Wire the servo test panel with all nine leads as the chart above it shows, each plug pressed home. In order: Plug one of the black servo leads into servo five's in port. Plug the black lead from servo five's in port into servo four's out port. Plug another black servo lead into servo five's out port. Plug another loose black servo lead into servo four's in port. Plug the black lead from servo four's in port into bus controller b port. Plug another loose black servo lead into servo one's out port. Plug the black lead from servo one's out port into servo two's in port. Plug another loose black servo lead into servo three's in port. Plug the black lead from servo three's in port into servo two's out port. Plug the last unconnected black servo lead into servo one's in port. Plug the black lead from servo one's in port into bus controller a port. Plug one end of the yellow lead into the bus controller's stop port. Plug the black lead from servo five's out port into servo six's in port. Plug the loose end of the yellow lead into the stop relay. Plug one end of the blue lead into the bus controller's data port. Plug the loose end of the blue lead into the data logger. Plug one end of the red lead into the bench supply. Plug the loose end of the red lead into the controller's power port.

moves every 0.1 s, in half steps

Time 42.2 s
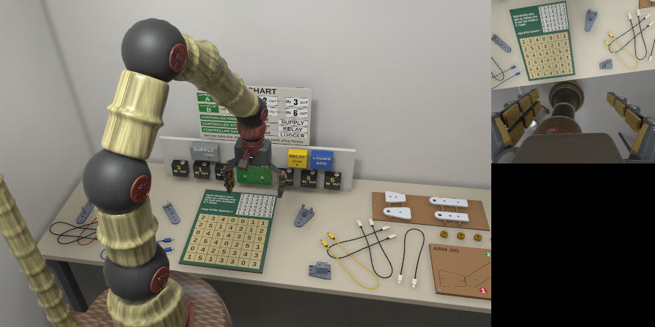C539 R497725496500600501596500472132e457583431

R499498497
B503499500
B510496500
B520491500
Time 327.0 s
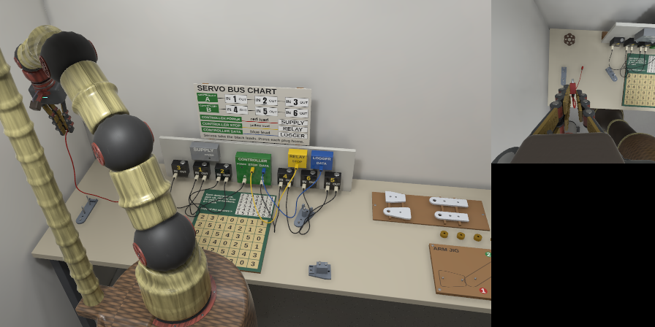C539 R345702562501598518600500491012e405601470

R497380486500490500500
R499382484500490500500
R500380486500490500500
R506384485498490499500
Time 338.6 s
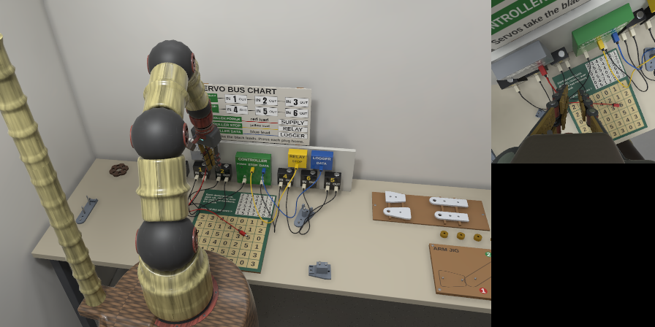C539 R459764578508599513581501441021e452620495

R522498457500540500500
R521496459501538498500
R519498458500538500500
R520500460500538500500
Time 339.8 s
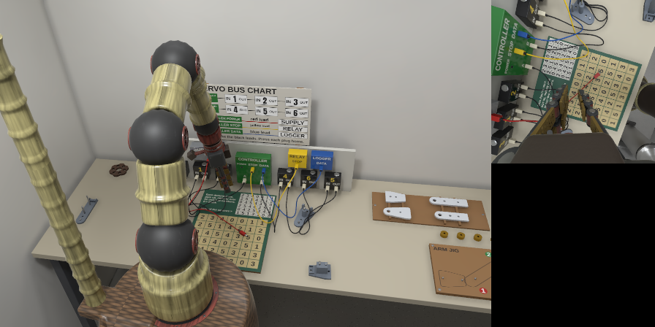C539 R471771555515599502509501400021e455619489

R516524470499538497500
R515528471501538498500
R512532472500538500500
R512534472500538500500
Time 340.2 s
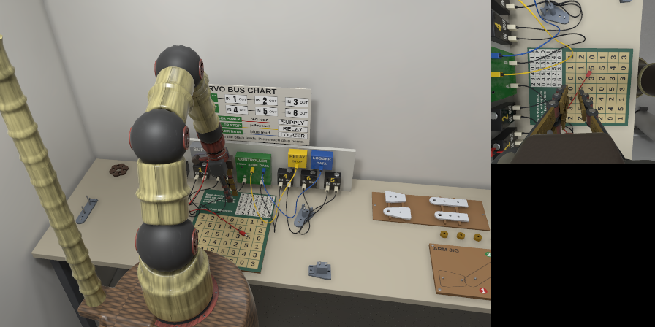C539 R474777549516599497482500402021e457623490

R514534473500538500500
R514536473501538498500
R513538470501538498500
R513540467500538500500
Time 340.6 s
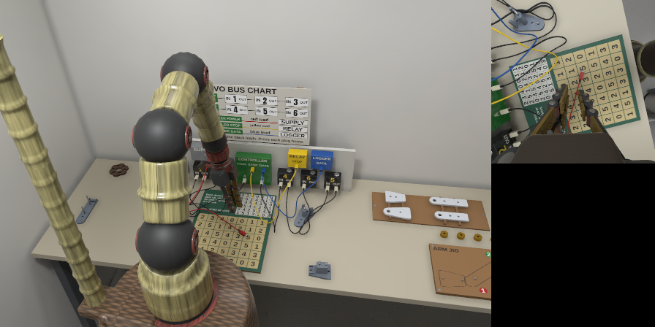C539 R476785544515599493455501411021e459628492

R514542469500538500500
R515538471500530500500
R513532475501516498500
R508522481
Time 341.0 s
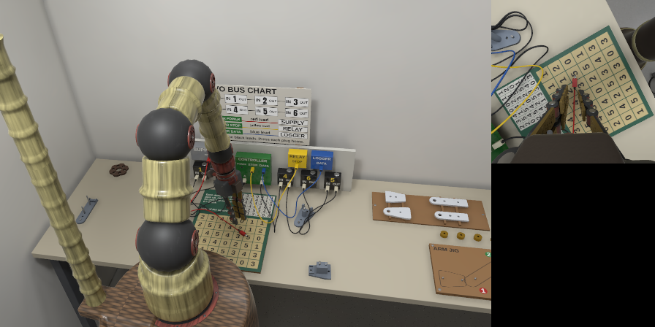C539 R479794539514599490438500422021e462634494

R505514486
R504506491500500500500
hold
hold
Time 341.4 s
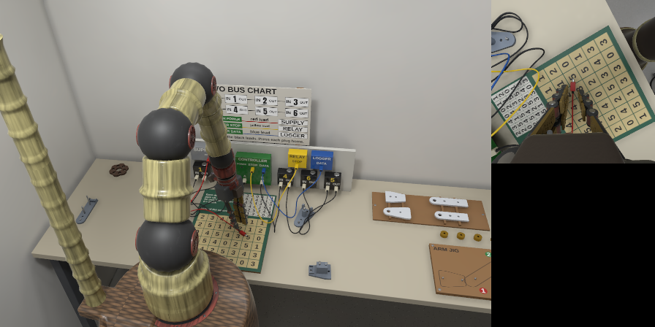C539 R479796537514599490437501422021e462635495

hold
R501496498
hold
R501506498500504500500
R500524500502510501500
R500536500502512501500
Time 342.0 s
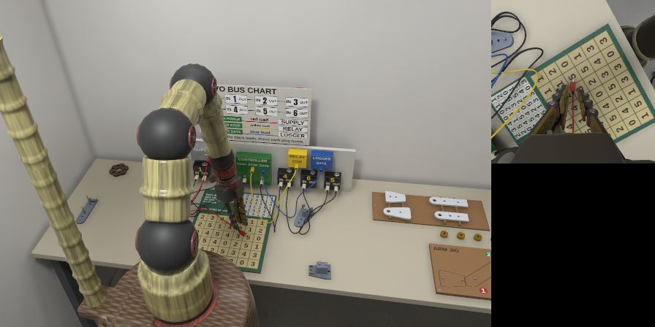C539 R479799537513599489435501424021e463637496

R502534501
R501526498500502500500
R502516497
R501508496
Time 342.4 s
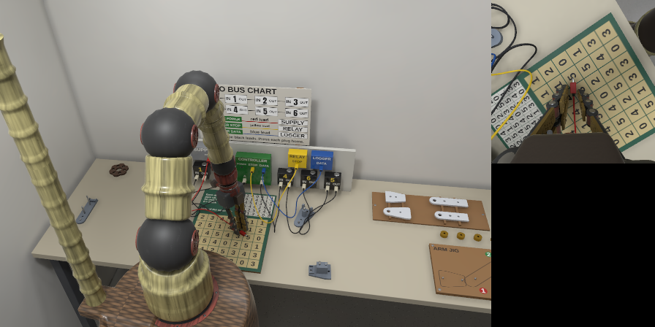C539 R479805537513599489432500426021e463643498

hold
hold
hold
R499500497500500500479
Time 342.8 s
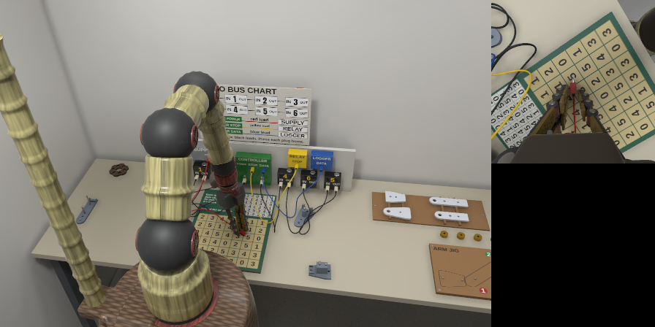C539 R479805537513599489432501426021e463643498

hold
hold
hold
R499500497499500502500
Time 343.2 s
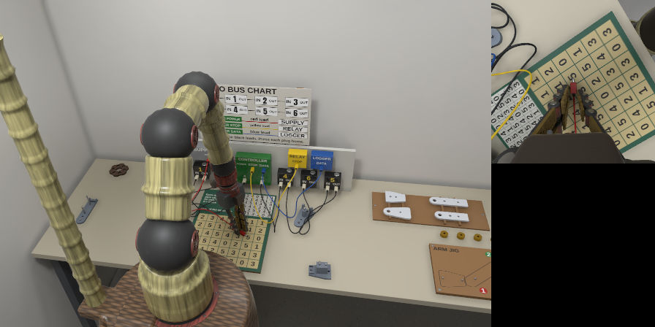C539 R479806538513599490432501427014e463643498

R501498496
hold
hold
hold
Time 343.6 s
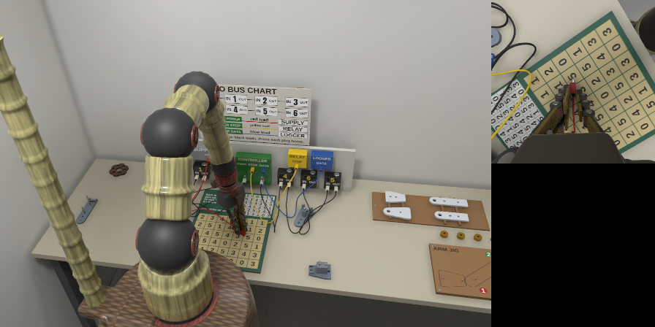C539 R479806537512599489432501427012e463643498

R501484498
R501462506
R503448514500492500500
R502448518500478500500
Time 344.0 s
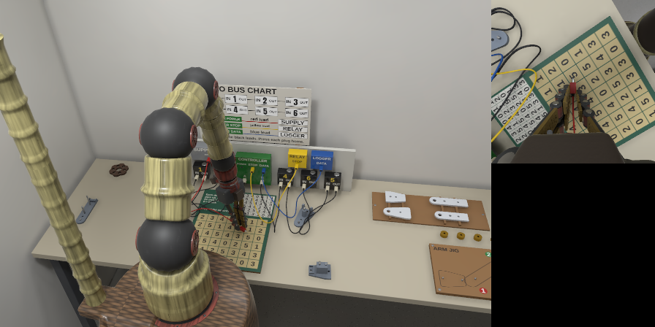C539 R479800539513599489434501425012e463639496

R501456520500468500500
R501460523500464500500
R502464518500462500500
R504464519500462500500
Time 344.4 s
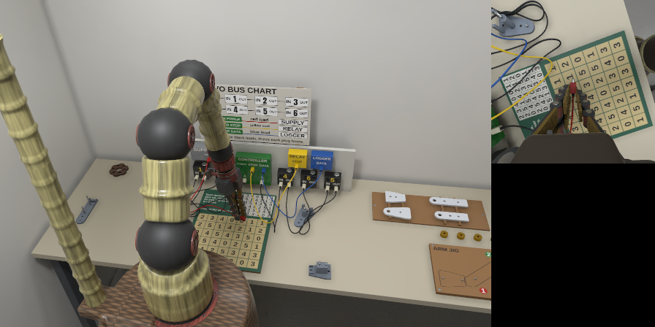C539 R479792543515599493454501411012e461633495

R504466519500462500500
R502468518498462499500
R502470518500462500500
R502470518500462500500
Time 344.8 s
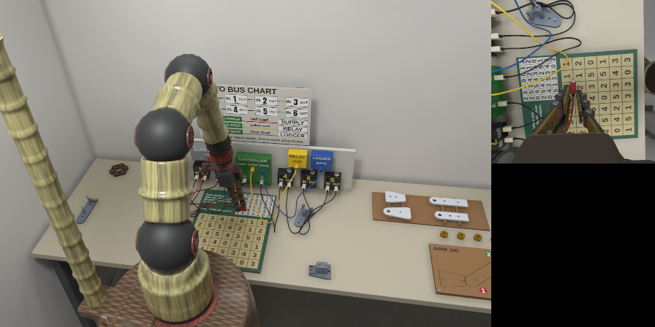C539 R480786547517598496477500403012e461629493

R502472518500462500500
R501474520500462500500
R500476522500462500500
R501478523500462500500
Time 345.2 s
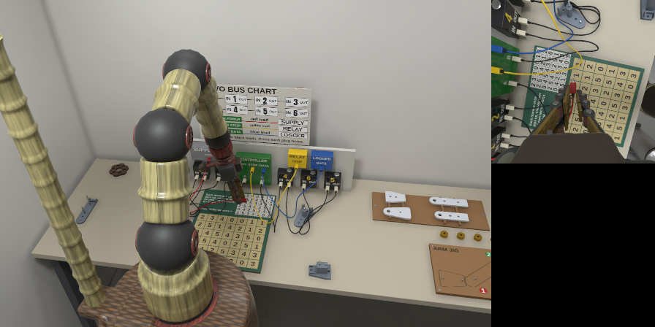C539 R480781552517598502508500400012e460625492

R502478526500462500500
R503480524500462500500
R502482526500462500500
R502484526502462501500
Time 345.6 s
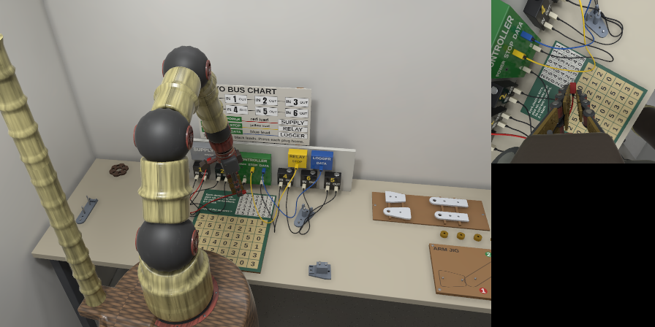C539 R480777558517598506535500406012e460624492

R501488527502462501500
R501490527500462500500
R502490528500462500500
R502492528500462500500
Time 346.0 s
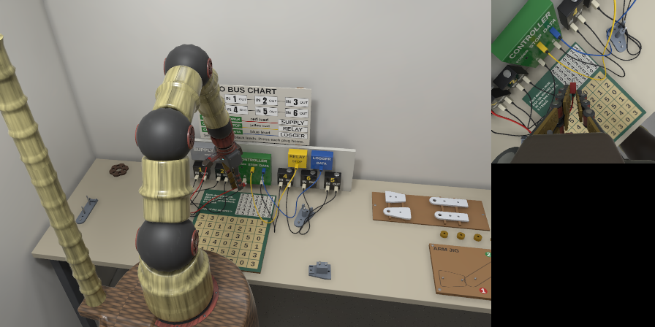C539 R480776564514598510560500420012e461623494

R503494531502462501500
R501496530502460501500
R502496533502460501500
R500498532500462500500
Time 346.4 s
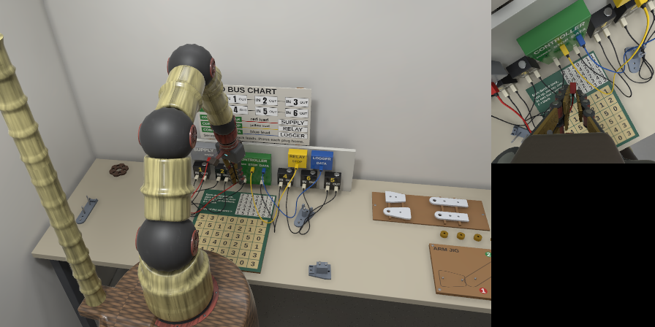C539 R480775571510598514580500440012e463625496

R501500534500462500500
R502500536502462501500
R502502536502462501500
R503504538503462499500
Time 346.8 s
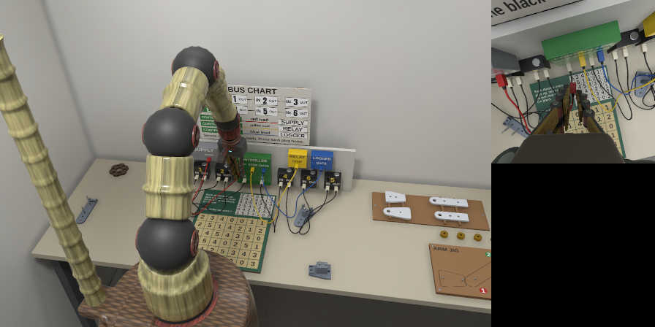C539 R480776578507598516592500460012e465628499

R503510534503468499500
R504514529502478501500
R504514519500488500500
R504510512
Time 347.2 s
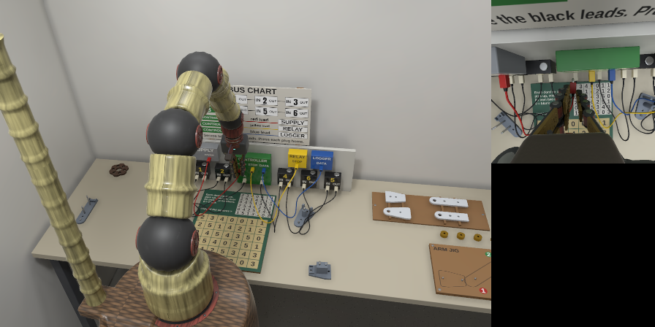C539 R481780586503598517598500480012e466633503

R502504504
hold
hold
R501496498
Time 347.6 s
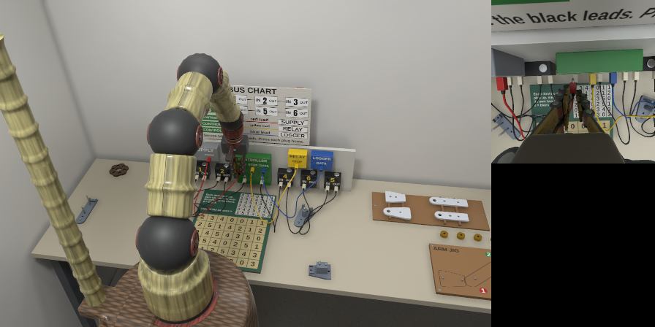C539 R481780587504598518598500481012e466634504

hold
R500496500
hold
hold
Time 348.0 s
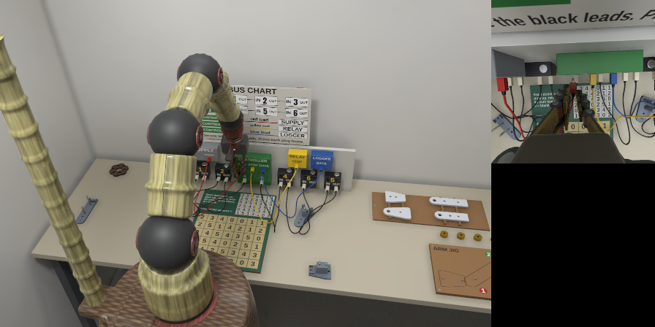C539 R481780587504598518598500480012e466634504

hold
R502496501499496502500
R504496505496492502500
R505496511
R504496512
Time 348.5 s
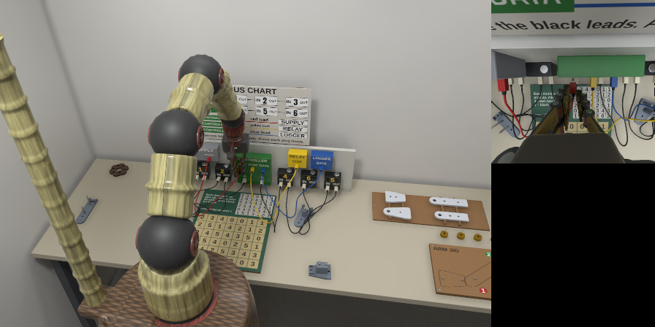C539 R481780589502599516599500484012e467636505

R503496509
R504496512
R504496515
R505496521
